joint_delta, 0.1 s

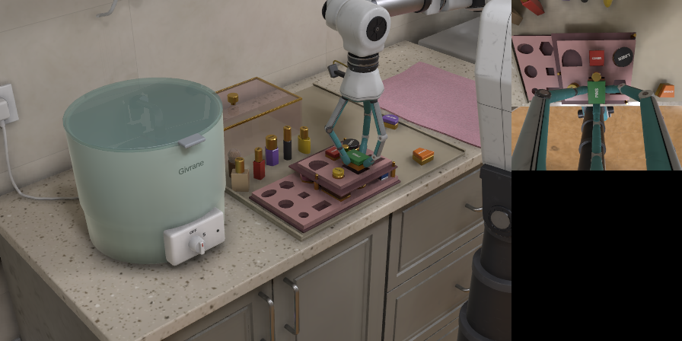R joints 69 43 -81 118 -106 93 24, 377 -92 82, 0 0 -100, -64 -77 0, 33, tips 0 -24 199, 21 11 199, -17 10 199. Torso joints 434. Base. Camera -387 1062 879, 58 -63 -51, -75 -66 -4

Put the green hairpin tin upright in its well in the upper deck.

R494500496497492494499485t501510497i486487494m504498499 B500500500
